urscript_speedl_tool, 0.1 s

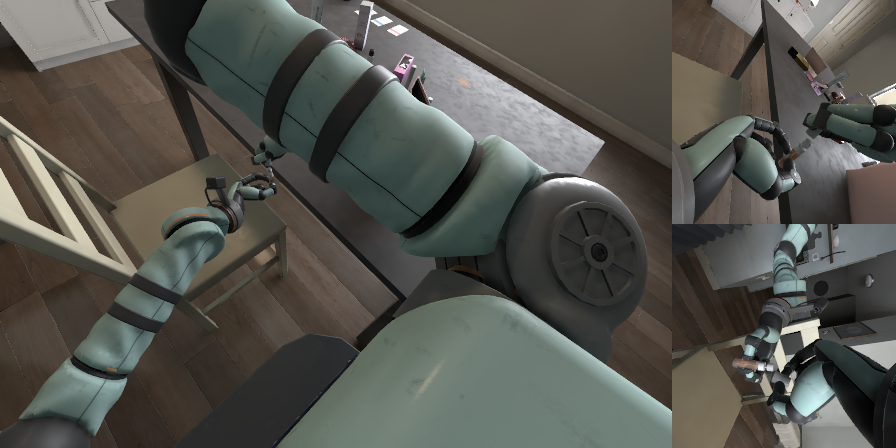R -88 428 395, -50 84 22, -71 -24 -67, 1, tips 16 29 90, 16 47 91, 6 38 53. L -67 468 370, 86 13 50, 49 -50 -71, 1, tips 15 -28 91, 20 -46 92, 5 -36 59. Camera 541, 11 85 51, 99 -13 0

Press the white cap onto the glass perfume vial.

speedl(in_tool([0.000, 0.000, 0.000, 0.00, 0.00, 0.00]), a=5) # right
rq_move(255) # right
set_thumb([0.000, 0.000, 0.000]) # right
set_index([0.000, 0.000, 0.000]) # right
set_middle([0.000, 0.000, 0.000]) # right
speedl(in_tool([0.000, 0.000, 0.000, 0.00, 0.00, 0.00]), a=5) # left
rq_move(255) # left
set_thumb([0.000, 0.000, 0.000]) # left
set_index([0.000, 0.000, 0.000]) # left
set_middle([0.000, -0.001, -0.015]) # left
